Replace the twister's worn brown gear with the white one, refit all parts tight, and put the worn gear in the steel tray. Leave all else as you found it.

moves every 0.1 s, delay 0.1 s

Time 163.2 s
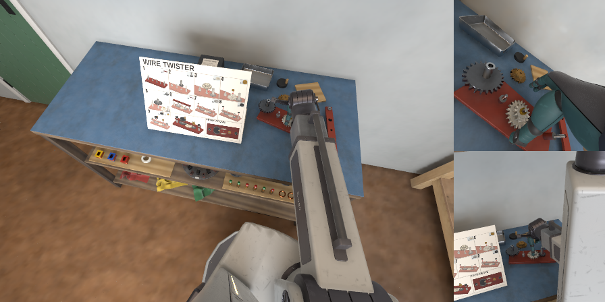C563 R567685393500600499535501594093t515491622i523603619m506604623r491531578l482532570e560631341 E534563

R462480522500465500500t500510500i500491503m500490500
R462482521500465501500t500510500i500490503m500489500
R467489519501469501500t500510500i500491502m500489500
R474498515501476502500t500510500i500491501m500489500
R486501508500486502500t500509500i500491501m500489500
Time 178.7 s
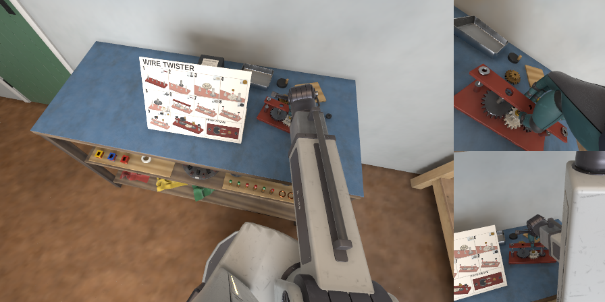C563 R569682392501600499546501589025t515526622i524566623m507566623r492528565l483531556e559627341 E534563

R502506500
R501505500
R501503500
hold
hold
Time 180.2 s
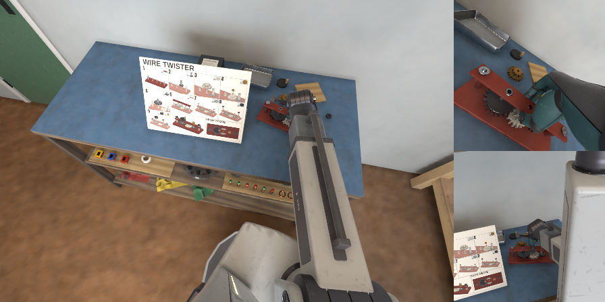C563 R569688392500600499546501589025t515526622i524566623m507566623r492528565l483531556e559632341 E534563

R501505500t502518494m499490496r500501498
R501504500t502517495i499493498m499491497
R501503500t502516495
R501502500
Rt502518494m500490496
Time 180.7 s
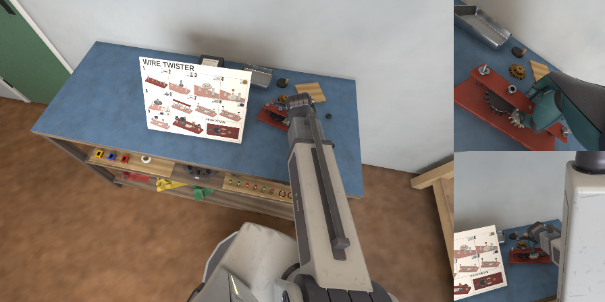C563 R569691392500600499546501589025t515526622i524566623m506566623r492529564l483531556e559635342 E534563

Ri499492498
Rt502519494
R501500500t502514496i499494499m499492497
Rt500505499i500498500m500497499r500500499
Rt500499500i500501500m500501500r500500501l501500500
Rr499500500l500500499
Rt500499500i500501500m500501500r500500499l499500500
Ri500501500m500501500r500500499l500500501
R501497500t500497500i500503500m500503500l500500501
R503485500t500493499i500507500m500508499r500500503l501499504
R508474501500502500500t500499500i500502500m500503500r500501505l500500505
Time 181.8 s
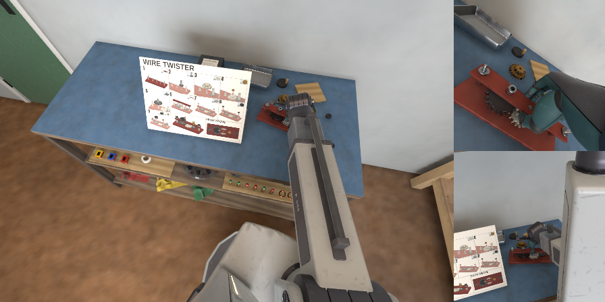C563 R569691392500600499546501589031t515524622i524569623m507569623r492529565l483531556e559635342 E534563

R524477503500506500500i500501500m500501500r500501505l500501506
R541488506500509500500l500500507
R549499508500511500500t500502500r499501503l500501508
R550508508500512500500r499501503
R549515507500511500500r499501503l500501505
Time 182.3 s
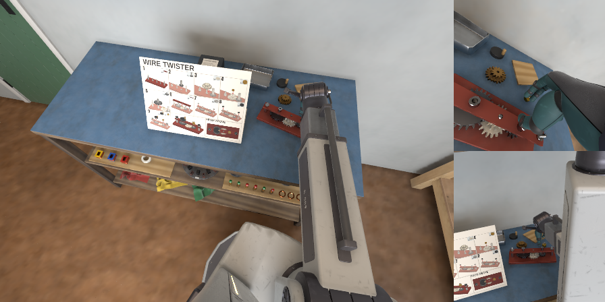C563 R584682394500600499557501582035t515522622i524572623m507572623r492530572l482531565e569628346 E534563

R548520507500511499500r500501503l500501502
R547521507500511499500l500501502
R545520507500511499500r500500502l500501502
R539517506500510499500
R530513504500507499500
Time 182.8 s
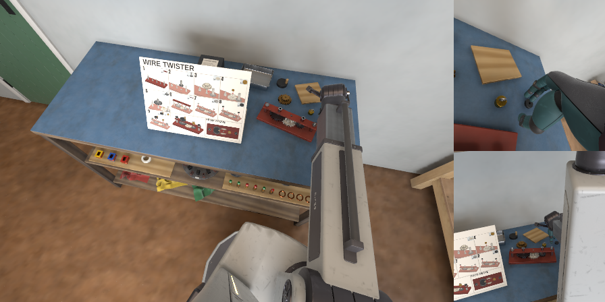C563 R611693399499600499574501567034t515523622i524572623m507572623r491531577l481532569e589638355 E534563

R517507502500504499500l501500501
R507502501
R501500500
hold
R500501500
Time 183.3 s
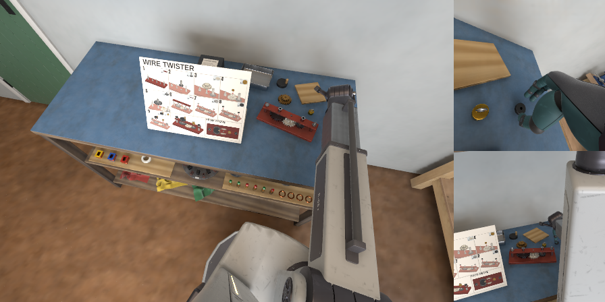C563 R617696400500600499578501563034t515523622i524572623m507572623r491531578l482532570e592640357 E534563

R500507500
R500513499t500502500m500497500
R501514500t500505500i500497500m500494500
R501511500m500494500
R501506500t500505500i500496500m500494500
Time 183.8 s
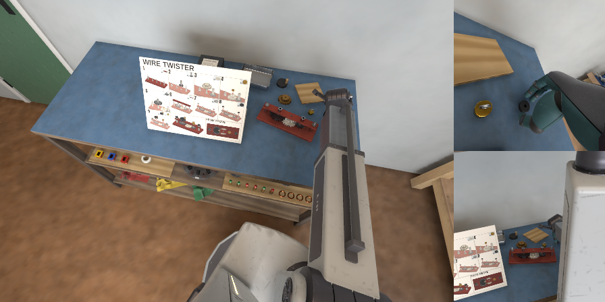C563 R617700400500600499577501563031t515525622i524572623m507569623r491531578l482532570e591644357 E534563

Rt500504500i500497500m500494500
R501501500t500504500i500497500m500494500
Rt500500499i500497500m500499499
Ri500497500
Ri500496500
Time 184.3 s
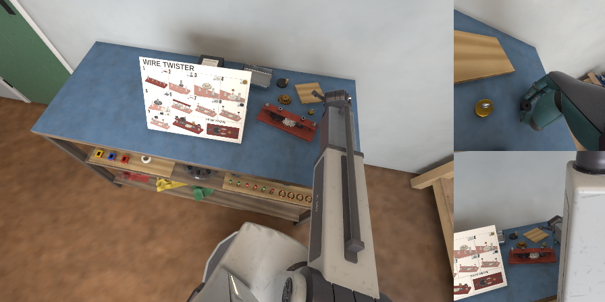C563 R617701400501600499577500563022t515528622i524566623m507564624r491531578l482532570e591645357 E534563

hold
Rt500499501
Rt500505499i499499499m499497499r500500499
R501496500t501511497i499496499m499495498r500499496l501500497
R500492500500498500500t502515495i498494498m499493497l502499496
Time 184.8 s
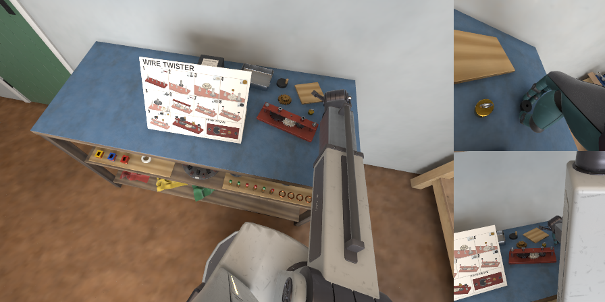C563 R617702400500600499577501563022t515527622i524564623m506564623r491531578l482532570e591645357 E534563

R493490500500489500500t501514496i499493499r500499496
R485490501500479500500m500493498r500499496l502499496
R478489501500471501500i499492498r500499496l501499496
R474487502501465501500r500499496l501499496
R472486502501462501500r500499496l501500496
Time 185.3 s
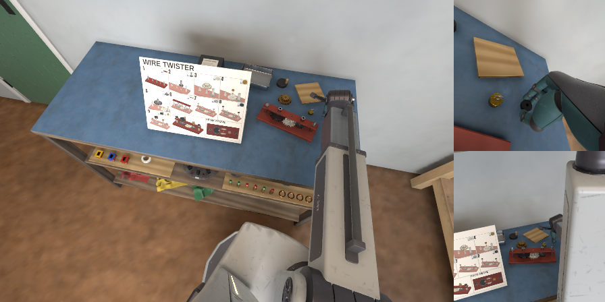C563 R611697400501600498557501582018t516530621i524563623m506563622r492530573l483531564e591640353 E534563

R471487502500460501500t500513496r500499496l501500497
R471489502500460501500r500499496l501500497
R471490503501460501500r500499496l500500498
R471490503501460502500
R471490502500460502500i499494499r500500496l500501499
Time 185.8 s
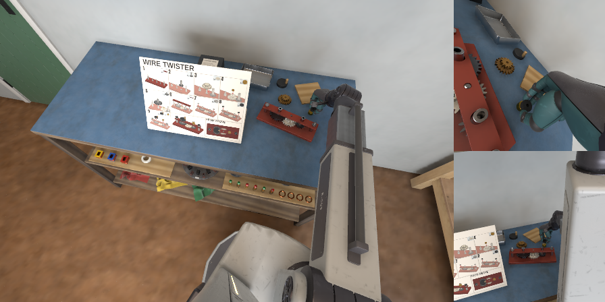C563 R594690401502600499487501599018t515529621i524563623m506563623r492528568l484530559e594635351 E534563

R471490502500461502500
R471490503500461502500
R471490503500461501500
R471490503500461501500
R471491502499460501500
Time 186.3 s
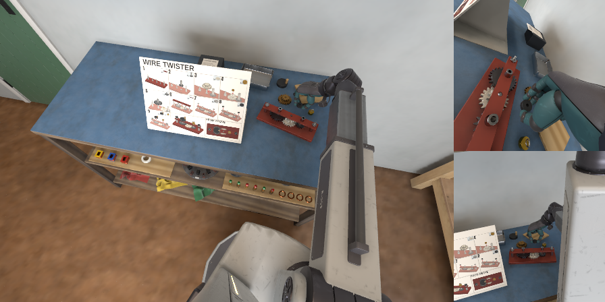C563 R578685402501600500424501565019t515530621i524563623m506563623r492528565l483531557e594631363 E534563

R471490502499460501500
R471490503499461501500
R471490503499460501500
R471491502499461501500
R470491502499461501500
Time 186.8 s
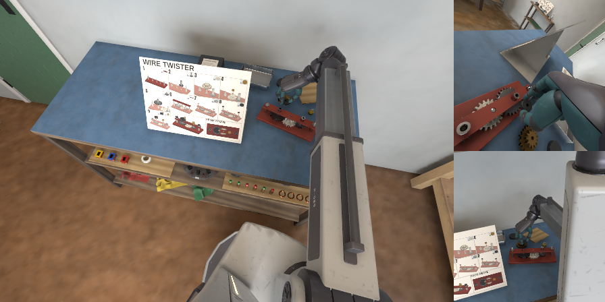C563 R561680403500600500400500496019t515530621i524563623m506563623r492528565l483531557e585627384 E534563

R471492502499461500500
R473495502500464500500
R480503502499472500500
R487511501499482500500
R494509501499491500500t499512496i499493498r500501498
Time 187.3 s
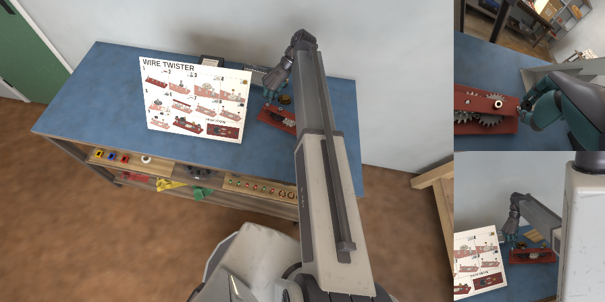C563 R547678404500600500424500436019t515530621i524563623m506563623r492528565l483531557e565625400 E534563

R499503500
hold
hold
R501500500
R500501500
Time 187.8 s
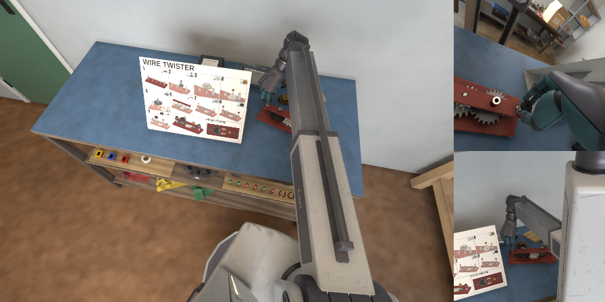C563 R545680404500600499429500430018t514529621i524563622m506563623r492529564l483531557e562627402 E534563

R500504500
R501506500
R501507500
R501506499
R501505499
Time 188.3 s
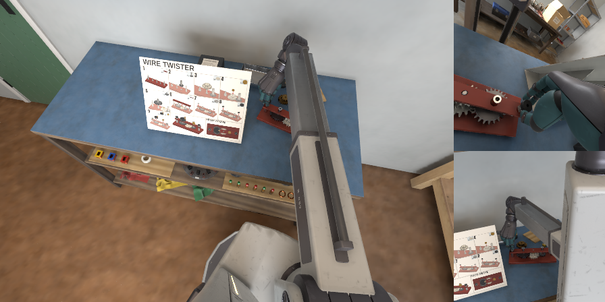C563 R545683404500600499429499430018t514529621i524563622m506563623r492529564l483531557e562630402 E534563

R501504500t502513496
hold
hold
hold
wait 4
R501499500501524500500
